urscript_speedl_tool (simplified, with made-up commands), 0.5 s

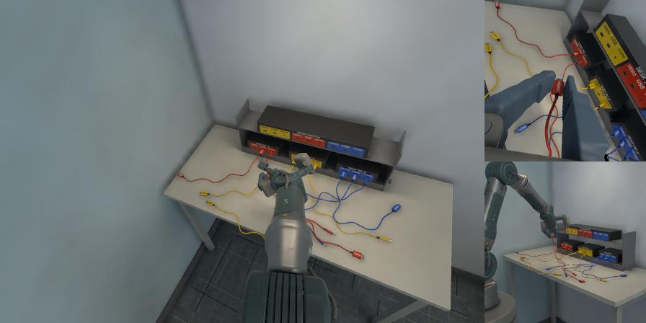R 1 747 550, -19 66 73, 89 -19 41, 19. Base. Camera 945, -10 77 63, 99 13 0

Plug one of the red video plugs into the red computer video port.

speedl(in_tool([0.097, -0.019, 0.176, -0.51, 0.05, 0.45]), a=5)
rq_move(255)
set_base([0.000, 0.000, 0.000])
